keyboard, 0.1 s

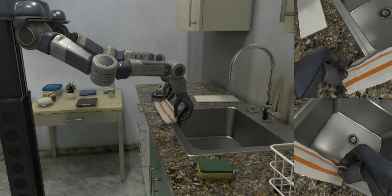R 138 387 1054, -39 91 16, 92 37 12, 0, tips 16 39 122, 22 52 126, 4 50 124, -13 55 122, -28 55 110. L 107 390 1355, -34 91 -25, -92 -37 -12, 0, tips 13 -38 124, 21 -50 126, 4 -53 125, -13 -55 122, -29 -57 110. Base. Camera 1334, 0 27 96, 100 1 0

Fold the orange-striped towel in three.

R> z25 thumb 0 -2 0 index -1 2 0 middle 2 2 0 ring 1 -1 -1 L> z25 thumb 0 2 0 index -1 -4 0 ring 1 0 -1
